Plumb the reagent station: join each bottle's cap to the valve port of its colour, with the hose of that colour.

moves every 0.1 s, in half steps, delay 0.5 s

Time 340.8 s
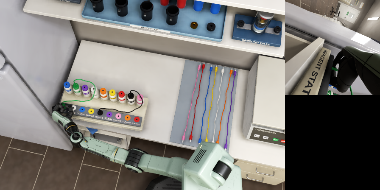C566 R379926429508524597401488511003t520541627i525571631m508555576r487552568e484897339

R498498500t501502500i500499500m500499506r500498505
R498496500m500499505r500498505
R499494496
R498494491m500500502
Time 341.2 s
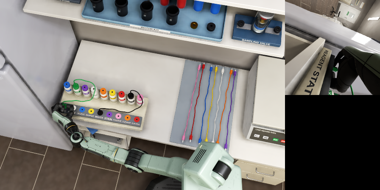C566 R380927429508524597401489511012t521534628i524578630m508554582r487551573e484897339

R495494483
R494490470
R491484453
R491478441500502500500
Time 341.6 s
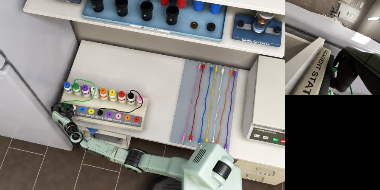C566 R379926428508524597401489511010t522536628i524577630m508553588r487548579e484897339

R502474427
R519472422500506498500
R549478428503510496500
R573484439505512495500
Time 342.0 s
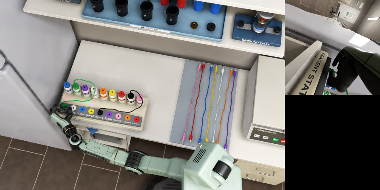C566 R378924422508524597401488511009t522536628i524577630m508553589r487548580e484898336

R590488444505516495500
R598488446505518495500
R602490447505518493500
R602492447505518493500
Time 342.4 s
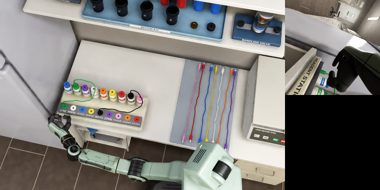C566 R382918406512524596402490515009t522536628i524577630m508553590r487548580e490906327

R602492447505518493500
R602490447505520493500
R602490447505520493500
R602490447505520495500
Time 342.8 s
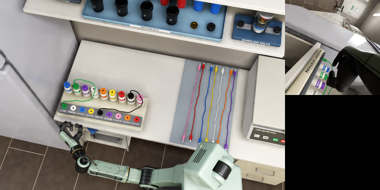C566 R404916393523520595403493524009t522536628i524577630m508553590r487548580e504917319

R602490447505520495500
R602490447505518493500
R602490447505518493500
R602490449504520493500
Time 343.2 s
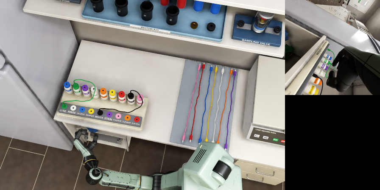C566 R426913381534516593407496535009t522536628i524577630m508553590r487548580e518924313

R602492457503520494500
R604494467500518498500
R606496490495518505500
R608498513488516510500
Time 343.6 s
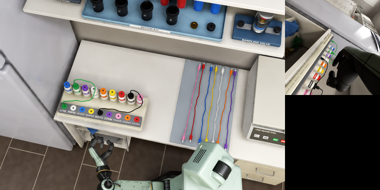C566 R449911369545512588411498546009t522536628i524577630m508553590r487548580e532928309

R608502531486518511500
R608504540485518513500
R610504544483522515500
R610502544485526515500
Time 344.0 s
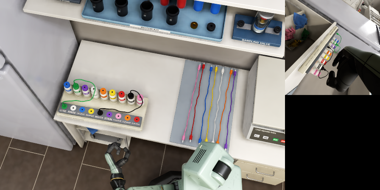C566 R472910363555513582417500556009t522536628i524577630m508553590r487548580e545930309

R608504544487530514500
R605504545487534514500
R599504544489536514500
R592502540491536515500
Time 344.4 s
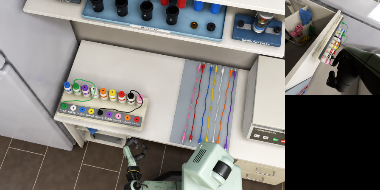C566 R496911370563529572425499566009t522536628i524577630m508553590r487548580e560930311

R584502537493536513500
R579502536495536513500
R577504535495538513500
R575502533498538512500
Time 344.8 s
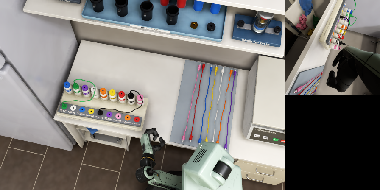C566 R520913379574543552442500582009t522536628i524577630m508553590r487548580e567930307

R573502535500538512500
R575502535500536512500
R574502537502538513500
R572502541503540515500
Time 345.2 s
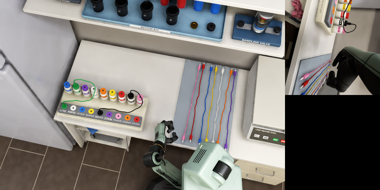C566 R538914385580553528467500594009t522536628i524577630m508553590r487548580e563930305

R566502548509542518500
R552500559518544524500
R534498568527544528500
R522498574533544529500
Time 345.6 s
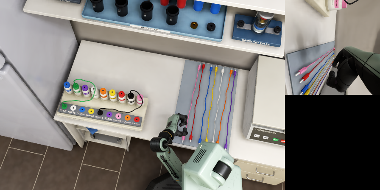C566 R554915392579562505494499600009t522536628i524577630m508553590r487548580e556930308

R518498577535544529500
R515498580537544530500
R516498585537544530500
R516500587535544529500
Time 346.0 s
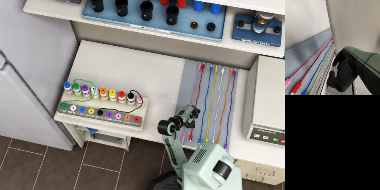C566 R564916403565575489527491596009t522536628i524577630m508553590r487548580e549930321

R515500589535546529500
R515500591535548527500
R516500593535548527500
R516502595534550525500
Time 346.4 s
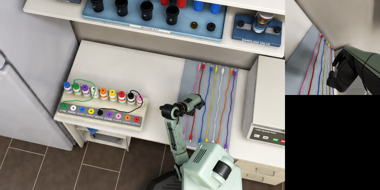C566 R567917420542590492560479577009t522536628i524577630m508553590r487548580e546927337

R516502597530552524500
R515502599528552524500
R513504598524550521500
R511506588517546516500
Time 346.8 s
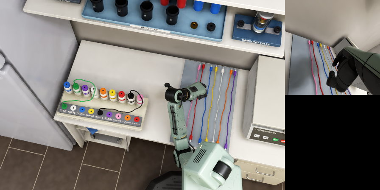C566 R569917440521598505587479544009t522536628i524577630m508553590r487548580e545920354

R511506578512540511500
R508506563511532508500
R506502534
hold
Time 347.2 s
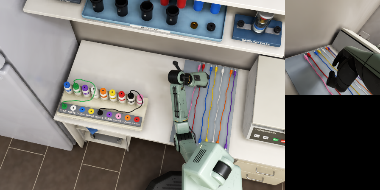C566 R571918462508598518599491505009t522536628i524577630m508553590r487548580e546909372

R502498498502500500500
hold
R502510509500504500500
R504528531500510502500
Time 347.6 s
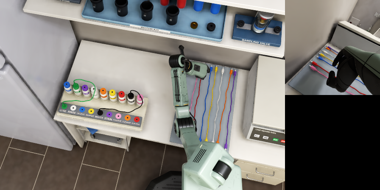C566 R572920475507597523598498482009t522536628i524577630m508553590r487548580e546899384

R508544544502512502500
R509552538502506502500
R507550526
R505536517
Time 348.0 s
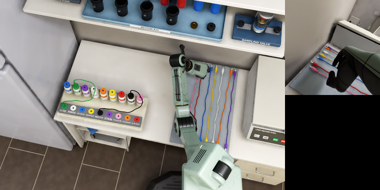C566 R572920475507597524598498480009t522536628i524577630m508553590r487548580e546899384

R502520511
R499508504
hold
hold
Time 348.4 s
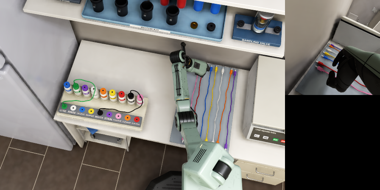C566 R574931483507597523597499475009t522536628i524577630m508553590r487548580e547893389

R502504509500502500500
R506512520500506500500
R509518528500508500500
R507520528500508502500
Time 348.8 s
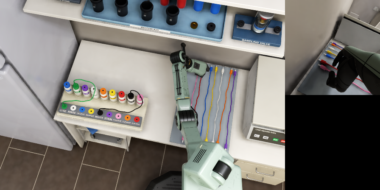C566 R574934485506597523597499475009t522536628i524577630m508553590r487548580e547892390

R502520519
R498520510500502500500
R489514506
R480506506
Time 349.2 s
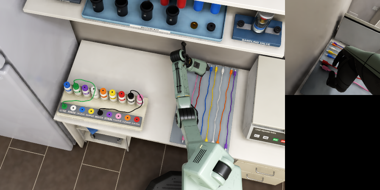C566 R575936488507597523596499472009t522536628i524577630m508553590r487548580e547887394

R480508506
R483510505
R489508504
R494508501
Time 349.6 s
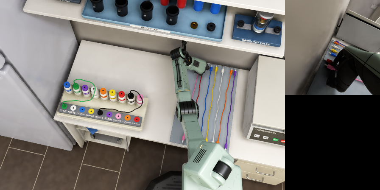C566 R575940491508597523595500469009t522536628i524577630m508553590r487548580e547880398

hold
R500502500
hold
hold
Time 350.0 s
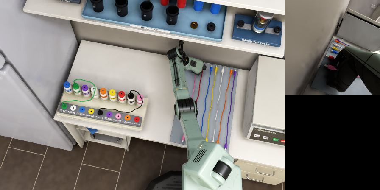C566 R571942492508597523595500469009t522536628i524577630m508553590r487548580e545877400

Rt500501500i500499500
Rt500504500i500496500
hold
Ri500495500
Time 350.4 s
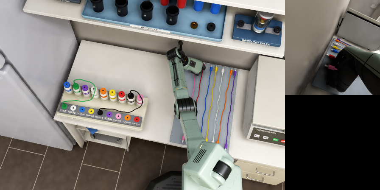C566 R571943492508597523595500470009t522536628i524577630m508553590r487548580e545877400

Ri501495500
hold
Rt501501498i501496498
Rt501512494i502488493m500500497r500500497
Rt503522488i504480487m500499496r500500496
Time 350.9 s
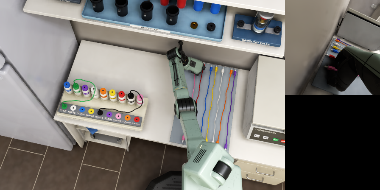C566 R571943492508597523595500470004t522540628i524573630m508553590r487548580e545877400

Rt503523487i504480487
Rt503525486i505478486m500500496r500500496
Ri505477486m500500496
Rm500500496r500500497
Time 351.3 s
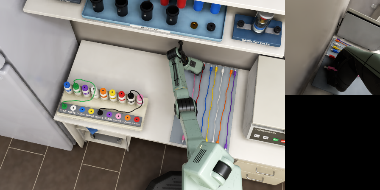C566 R571943492508597523595500470001t523540627i525569629m508553589r487548579e545877400

Ri505476484m500500496r500501497
hold
Rm500500496r500501497
hold
